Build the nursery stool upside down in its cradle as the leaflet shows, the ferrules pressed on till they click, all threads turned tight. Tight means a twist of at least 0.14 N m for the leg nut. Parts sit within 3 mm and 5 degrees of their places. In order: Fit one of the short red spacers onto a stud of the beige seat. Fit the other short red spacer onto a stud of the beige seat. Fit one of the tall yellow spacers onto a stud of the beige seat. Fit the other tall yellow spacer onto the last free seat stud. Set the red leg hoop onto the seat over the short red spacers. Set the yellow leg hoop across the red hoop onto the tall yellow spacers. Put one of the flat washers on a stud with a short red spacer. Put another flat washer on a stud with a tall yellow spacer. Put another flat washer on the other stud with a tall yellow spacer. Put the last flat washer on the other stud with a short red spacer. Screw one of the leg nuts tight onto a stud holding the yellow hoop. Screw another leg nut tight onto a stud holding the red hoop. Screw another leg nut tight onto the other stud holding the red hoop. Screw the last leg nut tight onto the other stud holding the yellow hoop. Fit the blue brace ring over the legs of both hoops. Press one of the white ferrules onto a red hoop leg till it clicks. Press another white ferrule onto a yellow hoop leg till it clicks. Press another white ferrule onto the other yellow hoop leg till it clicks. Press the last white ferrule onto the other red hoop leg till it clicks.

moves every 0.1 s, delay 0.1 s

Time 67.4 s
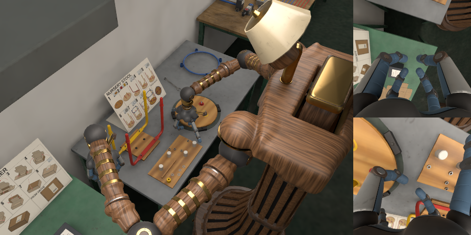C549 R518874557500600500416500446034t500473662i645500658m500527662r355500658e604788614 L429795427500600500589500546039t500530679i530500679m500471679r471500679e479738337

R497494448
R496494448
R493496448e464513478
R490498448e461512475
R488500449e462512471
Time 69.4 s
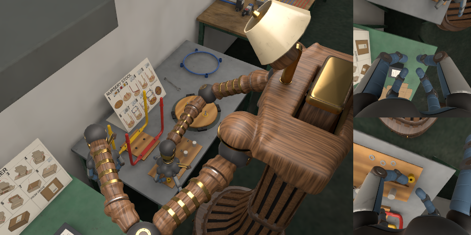C549 R492880474500600500416500446034t500473662i645500658m500527662r355500658e548804562 L429795428500600500589500546039t500530679i530500679m500471679r471500679e479738337

R502516502
R502515502
R502512502
R501508501
hold
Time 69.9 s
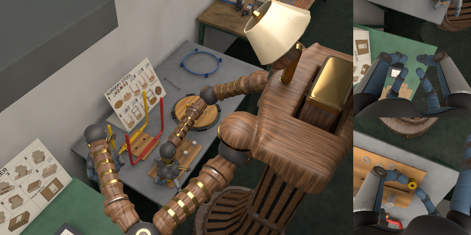C549 R493888475501600500416501446034t500473662i645500658m500527662r355500658e550807561 L429795427500600500589500546039t500530679i530500679m500471679r471500679e479738337

R501500500
hold
hold
Rt500505500m500496500
hold
Rt500504500m500495500
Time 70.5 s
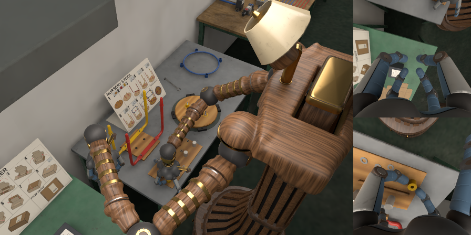C549 R493889475500600500416500446030t500476663i645500658m500525663r355500658e550808561 L429795427500600500589500546039t500530679i530500679m500471679r471500679e479738337

Rt500504500m500495500
Rt500504500m500495500
Rt500504500m500495500
Rt500501499m500498498
Rt500503497i496500504m500494495r504500504
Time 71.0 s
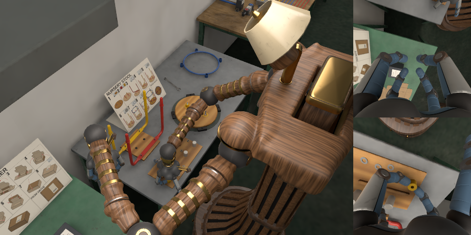C549 R493889475500600500416500446020t500481663i645500658m500520664r355500658e550807561 L429795427500600500589500546039t500530679i530500679m500471679r471500679e479738337

Rt500506494i492500506m500489491r508500506
Rt500507494m500488492r508500506
R501496500t500507495i492500506r508500506
R501491500t500507496i492500506r508500506
R504486506i492500505r508500505
